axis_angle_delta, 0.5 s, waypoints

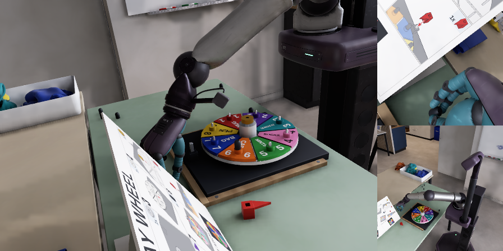R 657 277 55, 0 0 -100, 90 43 0, 7, tips 15 34 124, 24 56 125, 6 57 125, -10 40 59, -21 39 53. Base. Camera 758 813 448, -25 -86 -45, -93 34 -12

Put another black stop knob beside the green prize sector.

position: -13.3 0.1 4.5; rotation: 0.02 0.04 1.00 7.9; gripper: 0.0; thumb: 0.1 1.2 -0.4; index: -0.1 -0.6 -0.2; middle: 0.0 -0.6 -0.3; ring: -0.1 0.2 -0.3; little: 0.0 0.1 -0.2
base: 0.0 0.0 0.0
